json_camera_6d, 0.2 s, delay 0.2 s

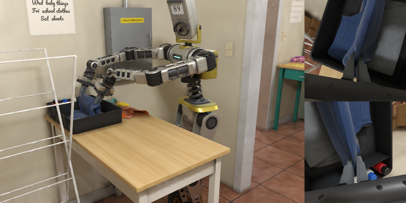R -463 -43 1891, -35 94 2, -72 -25 -65, 7. L -328 4 1720, -51 79 34, 70 15 70, 7. Base. Camera 631, -1 -96 -28
{"right": {"position": [-0.463, -0.043, 1.891], "rotation": [0.601, 0.242, -0.762, -0.720, -0.249, -0.647], "gripper": 0.007}, "left": {"position": [-0.328, 0.004, 1.720], "rotation": [-0.502, -0.596, 0.626, 0.696, 0.152, 0.702], "gripper": 0.007}, "base": [0.000, 0.000, 0.000]}

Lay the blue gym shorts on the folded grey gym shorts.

{"right": {"position": [-0.453, -0.035, 1.902], "rotation": [0.602, 0.228, -0.766, -0.739, -0.205, -0.642], "gripper": 0.005}, "left": {"position": [-0.318, 0.013, 1.731], "rotation": [-0.511, -0.589, 0.626, 0.719, 0.108, 0.687], "gripper": 0.005}, "base": [0.000, 0.000, 0.000]}
